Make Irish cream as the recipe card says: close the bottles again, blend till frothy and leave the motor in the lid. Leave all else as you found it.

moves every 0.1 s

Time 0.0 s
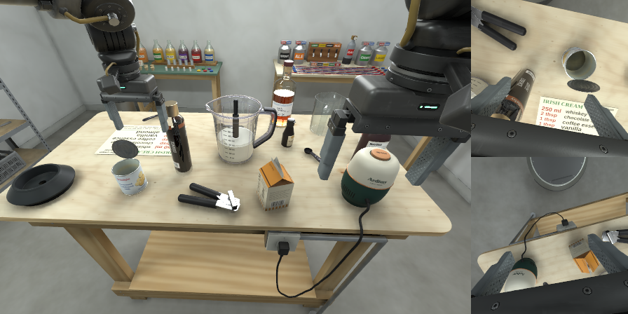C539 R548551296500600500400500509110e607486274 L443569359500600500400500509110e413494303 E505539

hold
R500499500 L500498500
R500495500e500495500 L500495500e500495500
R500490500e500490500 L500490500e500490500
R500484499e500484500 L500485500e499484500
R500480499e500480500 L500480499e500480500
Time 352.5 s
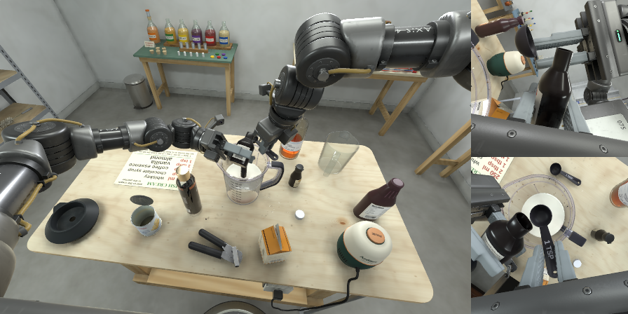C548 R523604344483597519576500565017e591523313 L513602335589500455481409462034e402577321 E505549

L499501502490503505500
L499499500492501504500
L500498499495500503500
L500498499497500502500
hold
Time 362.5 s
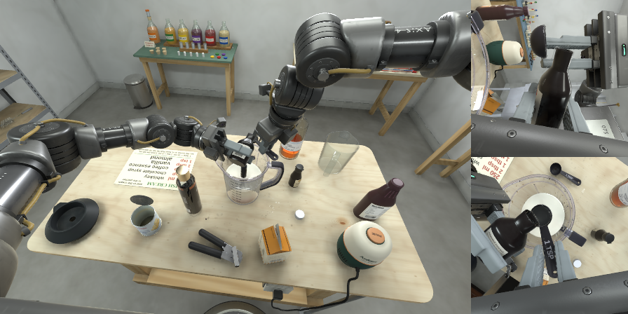C548 R523604344483597519576500565017e591523313 L513601335588500452487404476034e403578321 E505549

hold
hold
hold
hold
hold
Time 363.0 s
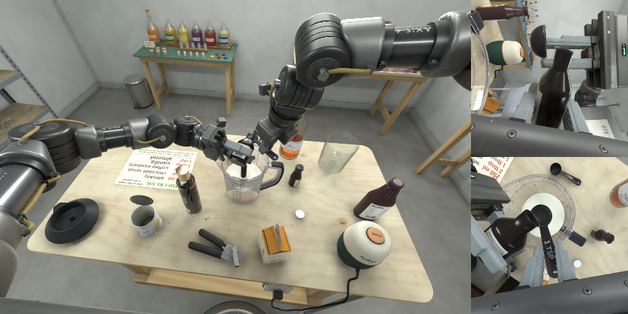C548 R523604344483597519576500565017e591523313 L513601335588500452487404476034e403578321 E505549

hold
hold
hold
hold
hold
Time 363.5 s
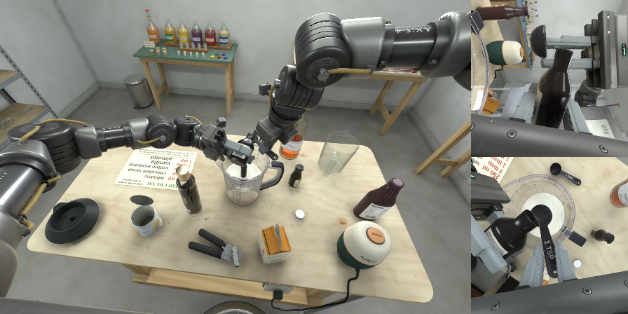C548 R523604344483597519576500565017e591523313 L513601335588500452487404476034e403578321 E505549

hold
hold
hold
hold
hold
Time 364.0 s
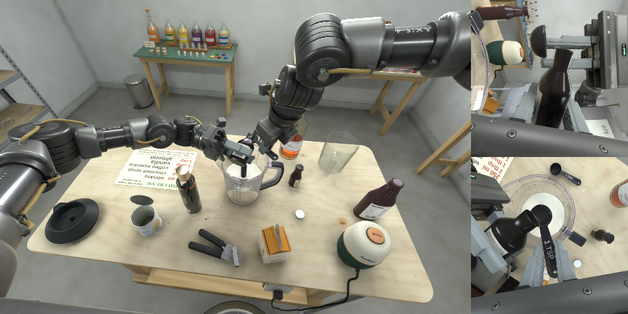C548 R523604344483597519576500565017e591523313 L513601335588500452487404476034e403578321 E505549

hold
hold
hold
hold
hold
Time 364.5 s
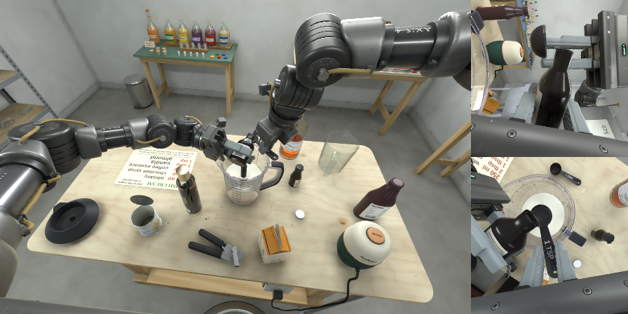C548 R523604344483597519576500565017e591523313 L513601335588500452487404476034e403578321 E505549

hold
hold
hold
hold
hold
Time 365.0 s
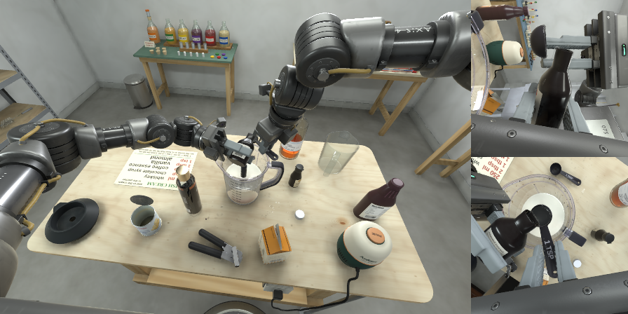C548 R523604345483597519576500565017e591523313 L513601335588500452487404476034e403578321 E505549

hold
L500499499502500499500
L499499498505500497500
L498498497510500495500
L498497496513500493500
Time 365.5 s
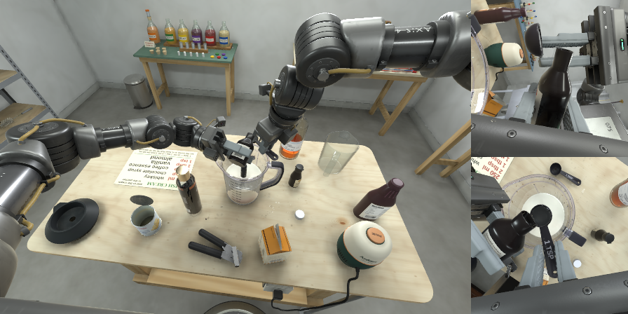C548 R523604344483597519576500565017e591523313 L513601334588500452483406469034e402577321 E505549

R500500499498500502500 L498495496515500492500
R500500499495500506500 L498493497517500491500
R500500500490500512500 L499492497517500491500
R500500499486500517500 L499490498517500491500
R500500499483500520500 L496486503518496492500
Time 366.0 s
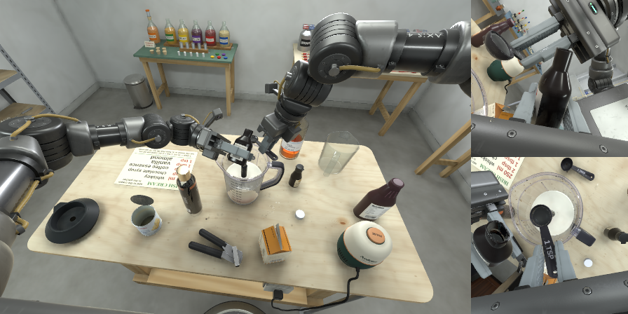C548 R523604344469595507575519564017e599529312 L512598333588500452470422444034e400574321 E505549

R499500499482500521500 L490481511520491494500e479478495
R498499498481500522500 L481477525522484496500e471472491
R497499498481500522500 L476475540523479497500
R497499498482500522500 L483478549524476498500
R498499499482500522500 L496482552525475498500
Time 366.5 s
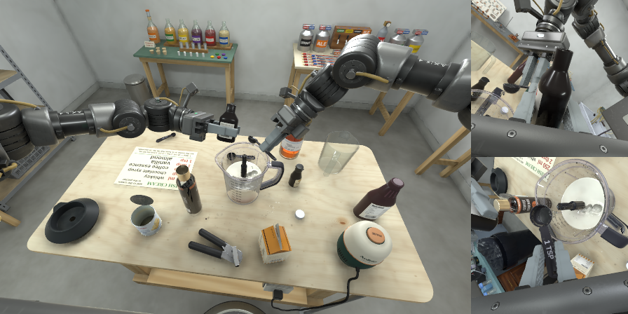C548 R522603344437574479558564550017e609544311 L504587348598507481486453413034e388562317 E505549

R499499499481500522500 L511487552525474499500
R501499500481500522500 L519489551525474498500
R500499499481500522500 L514487546523475498500
R499498499481500522500 L502484540521478498500
R498498498482500521500 L493485529515484499500
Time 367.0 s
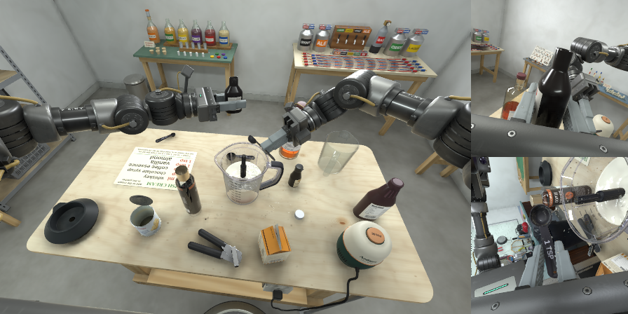C549 R521603343415534460527594523017e608561310 L508579372597503526526493404034e389562318 E505549

R497498498484500519500 L491489518508491499500
R498499498488500514500 L494493509
R500499500492500510500
R501499500 L501500500500500500500
hold
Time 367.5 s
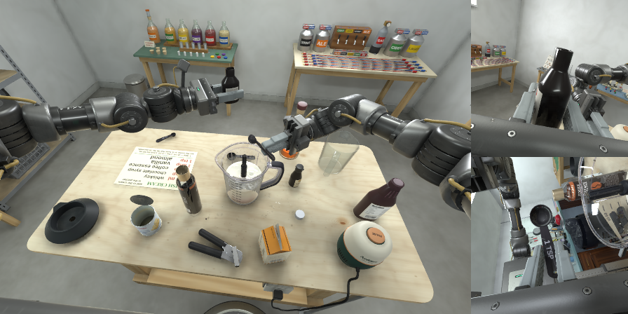C549 R521602343410507456505600504017e606572309 L506576377594500534534499406034e390562318 E505549

hold
hold
hold
hold
R500500500502500497500
